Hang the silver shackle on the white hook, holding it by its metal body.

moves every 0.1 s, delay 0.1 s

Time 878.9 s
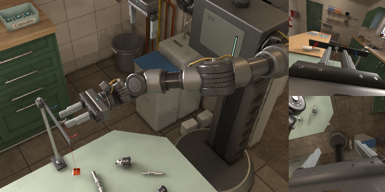C544 R503662498500600500441500581110e514598562 L443688414418501443443500582036e557657428

L507499504
L513498508500500500508
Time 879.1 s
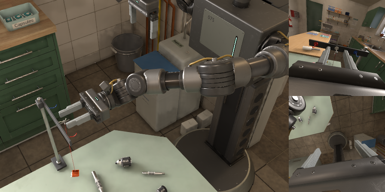C544 R503662498500600500441500581110e514598562 L444688414418501443443500582045e557657428

L520497513e508495491
L526497518500500500509e509495490
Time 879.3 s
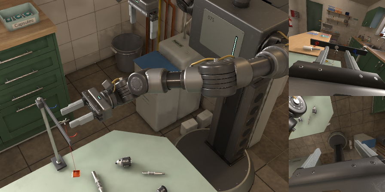C544 R503662498500600500441500581110e514598562 L446688415418501443443500582053e558656426

L528496520
L528496519500499500509
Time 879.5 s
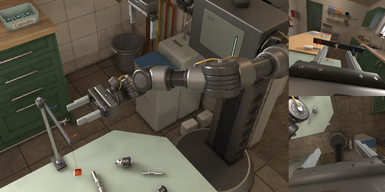C544 R503662498500600500441500581110e514598562 L451688419418501443443500582062e560655424

L526497517
L523498516500500500509
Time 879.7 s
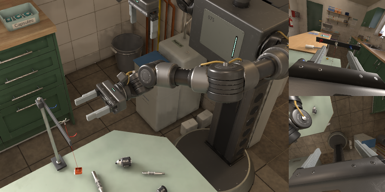C544 R503662498500600500441500581110e514598562 L457687424418501443443500582071e562657421

L518498513
L513498508
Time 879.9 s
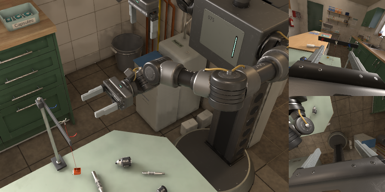C544 R503662498500600500441500581110e514598562 L462686427418501443443500582080e564661418

L507498505
hold
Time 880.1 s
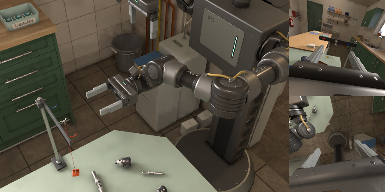C544 R503662498500600500441500581110e514598562 L465686429418501443443500582080e565665416

hold
hold
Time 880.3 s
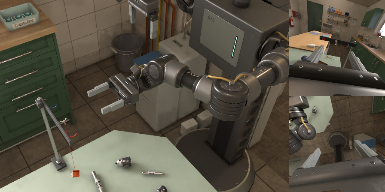C544 R503662498500600500441500581110e514598562 L466685430418501443443500582080e565666416

hold
hold
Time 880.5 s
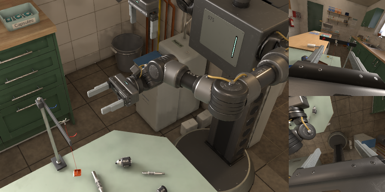C544 R503662498500600500441500581110e514598562 L466686430418501443443500582080e565666416

hold
hold
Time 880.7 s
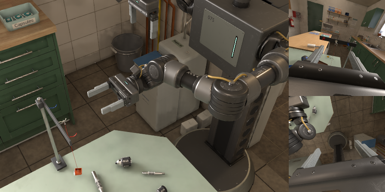C544 R503662498500600500441500581110e514598562 L466686429418501443443500582080e565666416

hold
hold
